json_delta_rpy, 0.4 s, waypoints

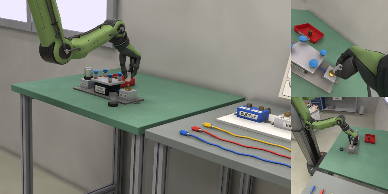R 554 -167 950, 0 0 -100, 100 -4 0, 13, tips 15 32 124, 24 61 125, 7 60 126, -10 43 55. Base. Camera -894 -1442 1354, 75 61 -25, 64 -77 4

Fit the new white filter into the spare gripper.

{"arm": {"position": {"x": 1.0, "y": -1.9, "z": -9.2}, "rotation": {"roll": 0.0, "pitch": 0.2, "yaw": 0.0}, "grip": 0.01, "thumb": {"thumb_x": 2.0, "thumb_y": 18.0, "thumb_z": -6.0}, "index": {"index_x": -2.0, "index_y": -9.1, "index_z": -3.0}, "middle": {"middle_x": -1.0, "middle_y": -9.0, "middle_z": -4.0}, "ring": {"ring_x": 0.0, "ring_y": 0.0, "ring_z": -0.1}}, "base": {"forward": 0.4, "left": 0.0, "turn_left": 0.0}}
